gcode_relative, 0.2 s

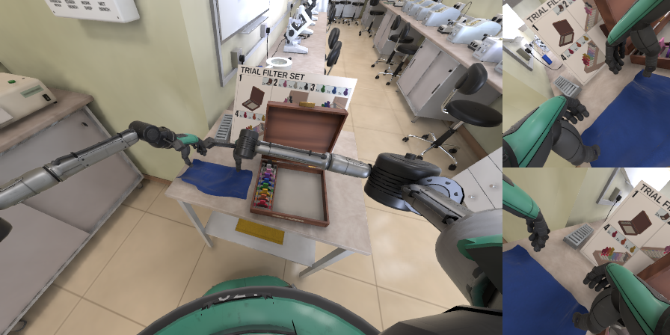R 539 -21 63, 3 11 -99, 99 -15 2, 55, tips 15 12 124, 21 82 125, 4 81 125, -12 82 122, -28 84 109. L 578 140 60, -4 -8 -100, -79 62 -2, 55, tips 15 -12 125, 21 -81 125, 4 -82 125, -12 -82 121, -28 -84 109. Base. Head -7 46. Camera 111 -10 546, 63 -9 -77, -13 -99 1

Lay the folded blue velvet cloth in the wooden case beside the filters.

T1 G91 G1 X5.6 Y6.2 Z3.0 A0.1 B0.0 C7.8 S54.6
T2 G91 G1 X-17.5 Y-3.1 Z2.3 A-0.2 B-0.5 C-7.0 S54.9
